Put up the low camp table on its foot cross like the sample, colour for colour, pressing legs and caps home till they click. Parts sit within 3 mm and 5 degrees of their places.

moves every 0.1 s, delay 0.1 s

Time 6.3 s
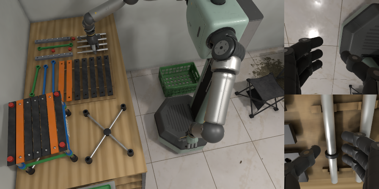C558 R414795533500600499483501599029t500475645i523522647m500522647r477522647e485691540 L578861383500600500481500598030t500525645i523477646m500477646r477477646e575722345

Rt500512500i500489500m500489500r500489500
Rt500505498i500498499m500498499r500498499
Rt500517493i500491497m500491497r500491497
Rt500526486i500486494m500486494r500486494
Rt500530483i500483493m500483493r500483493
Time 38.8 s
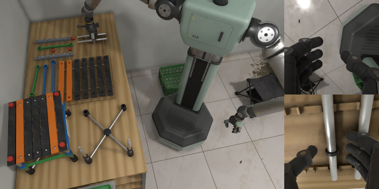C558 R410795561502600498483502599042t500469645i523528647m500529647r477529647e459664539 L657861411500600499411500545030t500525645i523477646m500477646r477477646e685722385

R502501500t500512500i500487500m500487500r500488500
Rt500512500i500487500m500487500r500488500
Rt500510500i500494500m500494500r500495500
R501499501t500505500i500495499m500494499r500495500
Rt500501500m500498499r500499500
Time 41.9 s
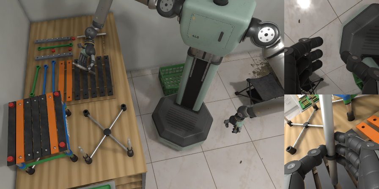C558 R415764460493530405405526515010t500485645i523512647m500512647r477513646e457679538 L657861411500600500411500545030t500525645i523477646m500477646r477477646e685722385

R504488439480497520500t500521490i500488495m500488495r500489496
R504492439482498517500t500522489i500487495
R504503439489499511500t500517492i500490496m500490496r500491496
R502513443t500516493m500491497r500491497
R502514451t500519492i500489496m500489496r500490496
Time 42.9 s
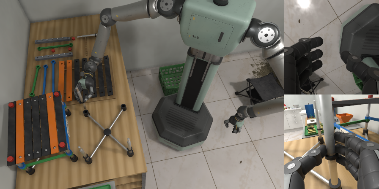C558 R416767411493500400400501507010t500484645i523512647m500512647r477513646e453705511 L657861411500600500411500545030t500525645i523477646m500477646r477477646e685722385

Ri500491496
hold
hold
hold
R501501496499500499500
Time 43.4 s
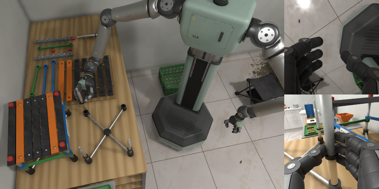C558 R416767411493500400400501507011t500484645i523512647m500512647r477513646e453705511 L657861411500600500411500545030t500525645i523477646m500477646r477477646e685722385

R501504492
R501505494
R501505498
R500505501
R501505501
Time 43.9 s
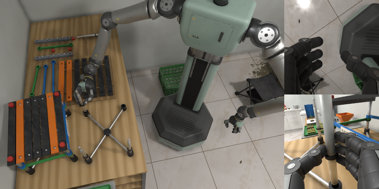C558 R416770408493499400400502507011t500484645i523512647m500512647r477513646e454709508 L657861411500600500411500545030t500525645i523477646m500477646r477477646e685722385

R501506500
R501507500
R501505501
hold
hold
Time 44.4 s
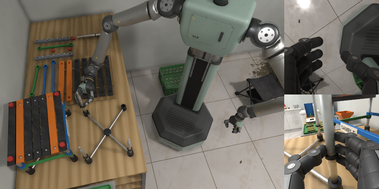C558 R416773409493499400400502507011t500484645i523512647m500512647r477513646e455713506 L657861411500600500411500545030t500525645i523477646m500477646r477477646e685722385

hold
R501505500
R500512500
R501514500
R501512501501501500500
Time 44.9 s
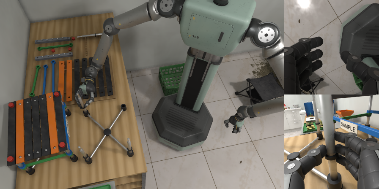C558 R416778408493499400400503507010t500484645i523512647m500512647r477513646e457717504 L657861411500600500411500545030t500525645i523477646m500477646r477477646e685722385

R501510501502501500500
R501511501t500518492i500490496m500490496r500491496
R502514501503500499500t500520490i500488495m500488495r500490495
R501516501t500523489i500486495m500487495r500488496
R501516502t500524488i500486494m500486494r500488495
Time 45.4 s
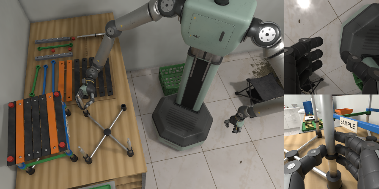C558 R416779408492499400400502508010t500484645i523512647m500512647r477512646e458720503 L657861411500600499411500545030t500525645i523477646m500477646r477477646e685722385

R501516502503499499500t500525487i500485494r500487495
hold
hold
R501508501501500499500t500519492i500489496m500489496r500491497
R501501501500500500500t500507498i500496499m500496499r500497499e498497498
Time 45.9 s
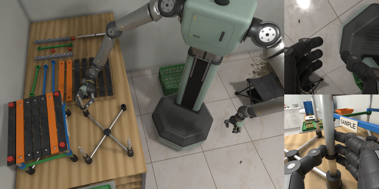C558 R416779408492499400400502508010t500485645i523512647m500512647r477513646e459720503 L657861411500600499411500545030t500525645i523477646m500477646r477477646e685722385

R500500500t500499500i500501500m500501500r500501500e498497498
Re499499499
R501500500t500500499i500501500m500501500r500501500
R502499502t500500499i500501500m500501500r500501500
R502499512t500498500i500503500m500503500r500503500
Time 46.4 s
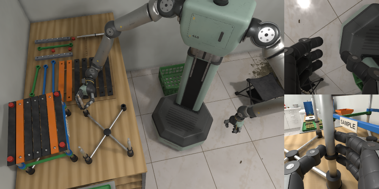C558 R416778409492499400400502508014t500482645i523514647m500514647r477514646e458719503 L657861411500600500411500545030t500525645i523477646m500477646r477477646e685722385

R503498526t500493500i500509500m500509500r500508500
R504495545503500497500t500488500i500512499m500512499r500511500
R504492558507500493500t500487500i500513499m500513499r500512500
R503488564511501489500t500488500i500512500m500512500r500512500
R502488563515502486500t500488500i500512500m500511500r500512500
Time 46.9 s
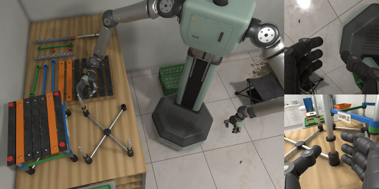C558 R417776432492510401401511509040t500470645i523527646m500528646r477527647e454703519 L657861411500600499411500545030t500525645i523477646m500477646r477477646e685722385

R500489562517503483500t500488500i500512500m500511500r500512500
R499491563519504481500t500491500m500509500r500509500
R498495562519505482500t500495500
R496496564520506482500
R496498563521508482500e520457530
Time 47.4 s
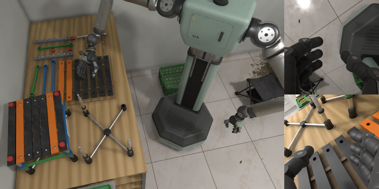C558 R415774467493546411411537526062t500459645i523539646m500539647r477539647e459674542 L657861411500600499411500545030t500525645i523477646m500477646r477477646e685722385

R496499561521509483500
R496499561520511484500
R496501562521512485500
R496502561521512487500
R496502560520513488500
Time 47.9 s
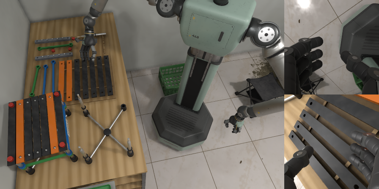C558 R413775500495577436432544559062t500459645i523539646m500539647r477539647e467656548 L657861411500600499411500545030t500525645i523477646m500477646r477477646e685722385

R496502562520514489500
R496503562519514490500e502488496
R496503561519514492500e500493496
R496503562519515493500
R497504562519515494500
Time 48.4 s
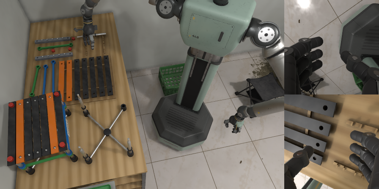C558 R411778535498595469460528587062t500459645i523539646m500539647r477539647e467650546 L657861411500600500411500545030t500525645i523477646m500477646r477477646e685722385

R497505560518514495500
R497505562519515496500
R497506559517513498500
R498508551511508499500
R498509540
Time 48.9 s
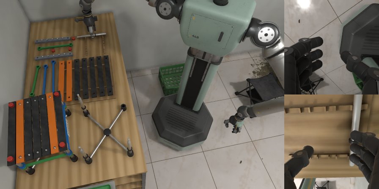C558 R409782567501600498483503598062t500459645i523539646m500539647r477539647e463656543 L657861411500600500411500545030t500525645i523477646m500477646r477477646e685722385

R498508526
R499506514
R501503506
hold
hold
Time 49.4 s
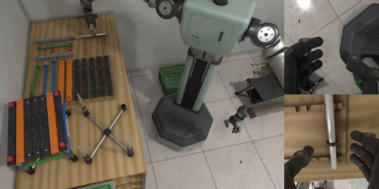C558 R408785574501600498483502598062t500459645i523539646m500539647r477539647e462662544 L657861411500600499411500545030t500525645i523477646m500477646r477477646e685722385

hold
R501512501t500502500i500498500m500498500r500498500
R501524501501500500500t500505500i500495500m500495500r500495500
R500524499t500509500i500491500m500491500r500491500
R500517500t500511500i500489500m500489500r500489500
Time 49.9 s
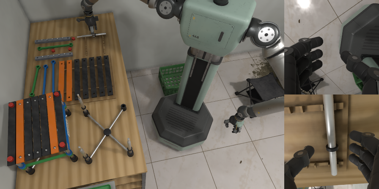C558 R408793574502600499483501598055t500463645i523535646m500536647r477535647e460668543 L657861411500600499411500545030t500525645i523477646m500477646r477477646e685722385

R501510500t500512500i500488500m500488500r500488500
R502505500500500501500t500512500i500488500m500488500r500488500
R502501501t500512500i500488500m500488500r500488500
Rt500512500i500488500m500488500r500488500
Rt500512500i500489500m500489500r500489500
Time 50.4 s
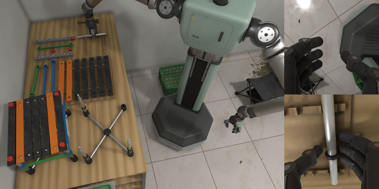C558 R408796574501600499483501599022t500479645i523518647m500519647r477518647e460671542 L657861411500600499411500545030t500525645i523477646m500477646r477477646e685722385

Rt500509497i500495499m500495499r500495499
Rt500501500i500499500m500499500r500499500
Rt500509497i500495498m500495498r500495498
Rt500520491i500488496m500488496r500488496
Rt500531482i500482492m500482492r500482492
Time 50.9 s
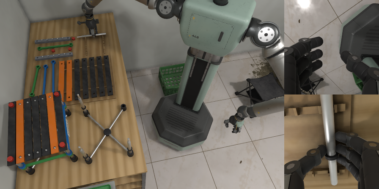C558 R408797574501600499483501599011t500484645i523514646m500513646r477513647e460671542 L657861411500600499411500545030t500525645i523477646m500477646r477477646e685722385

Rt500532481i500481492m500482492r500481492
Rt500530482i500483492r500483492
R501497501t500528484i500483493m500483493r500483493
R501488501m500484493
R502475499500501500500
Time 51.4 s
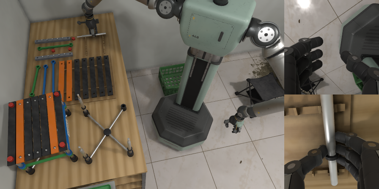C558 R408795574501600499483501599010t500486644i523513646m500513646r477513646e460670542 L657861411500600499411500545030t500525645i523477646m500477646r477477646e685722385

R508462493499506498500i500484493e511465509
R516456485497513496500e514458507
R527462472495521493500e515460506
R536474462495527489500
R538482456495530488500
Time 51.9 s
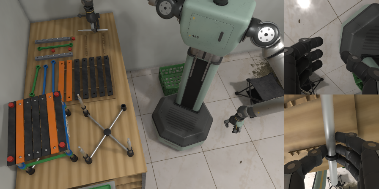C558 R418776563510599492512506599010t500486644i523513646m500513646r477513646e467650546 L657861411500600499411500545030t500525645i523477646m500477646r477477646e685722385

R539486454496531487500
R539488454497530486500
R539489453498530485500t500527485
R539489452499530484500e512496511
R539490452500530483500e511501513
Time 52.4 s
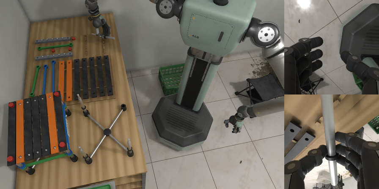C558 R439769538527594479564499577010t500485644i523513646m500513646r477513646e475642550 L657861411500600500411500545030t500525645i523477646m500477646r477477646e685722385

R537490453502529482500
R537489454503529481500
R537488453504529480500
R536487454505528479500
R534487455506527478500
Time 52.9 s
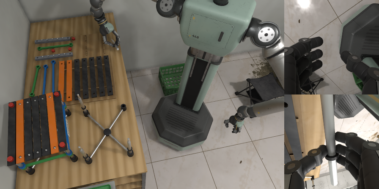C558 R458762512544583466588467533010t500485644i523513646m500513646r477513646e479644556 L657861411500600499411500545030t500525645i523477646m500477646r477477646e685722385

R532487457507526478500
R531486459508526477500e503518511
R530485461509525476500e502520510
R528484463510523475500
R526483463511522474500
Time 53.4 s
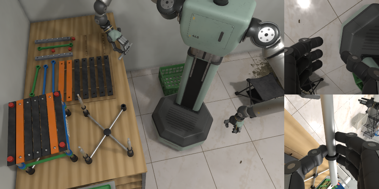C558 R475754489559567455570430486010t500485644i523513646m500513646r477513646e480653561 L657861411500600500411500545030t500525645i523477646m500477646r477477646e685722385

R524483465512521474500
R522482468513520473500
R520481470514519473500
R518481472515517472500
R516481475515515472500
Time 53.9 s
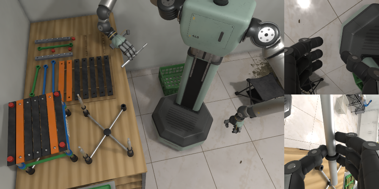C558 R486744472570547447518416449010t500485644i523513646m500513646r477513646e479663563 L657861411500600500411500545030t500525645i523477646m500477646r477477646e685722385

R514481476515515471500
R512481479516513471500
R510480482516511471500e499521503
R507479484517510470500
R504479487517508470500
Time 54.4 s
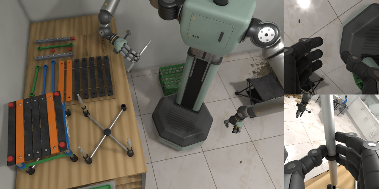C558 R492733460577524441464441428010t500485644i523513646m500513646r477513646e478673563 L657861411500600500411500545030t500525645i523477646m500477646r477477646e685722385

R502480489518506470500
R501481491518505471500
R499484495515504475500
R498488498512502480500
R499492500508501487500
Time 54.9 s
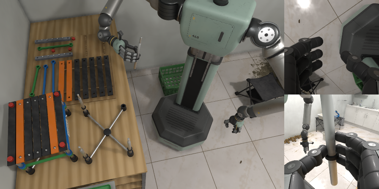C558 R491723456580504440441488421010t500485644i523513646m500513646r477513646e478682564 L657861411500600500411500545030t500525645i523477646m500477646r477477646e685722385

R500495500505501492500
R501497501502500496500
R501499501
hold
hold
